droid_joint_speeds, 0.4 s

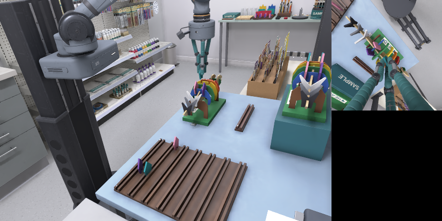R joints 43 -80 49 76 -18 66 -58, 532 160 994, -1 -1 -100, -97 23 1, 11. Torso joints 853. Base. Camera 696 -759 1342, -31 81 -49, 95 30 -9

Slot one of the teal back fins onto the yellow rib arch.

[-0.03, 0.04, 0.03, -0.03, 0.02, 0.01, -0.03, 1.00, 0.000, 0.000, 0.000, 0.000]
